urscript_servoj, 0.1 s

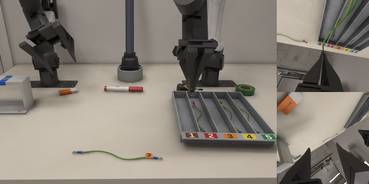R joints 12 -58 146 47 71 19, 213 -197 123, 59 46 -67, -18 88 45, 75. L joints 28 1 107 44 103 23, 385 155 120, 52 -2 -86, 2 100 -1, 5. Camera 924 21 344, -92 1 -40, 1 100 0
servoj([0.2162, -1.0204, 2.5433, 0.8258, 1.2458, 0.3344]) # right
rq_move(0) # right
servoj([0.4804, 0.0093, 1.8624, 0.7717, 1.7972, 0.4085]) # left
rq_move(239) # left

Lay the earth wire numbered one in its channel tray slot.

servoj([0.4804, 0.0207, 1.8971, 0.7017, 1.8019, 0.4159]) # left
rq_move(242) # left
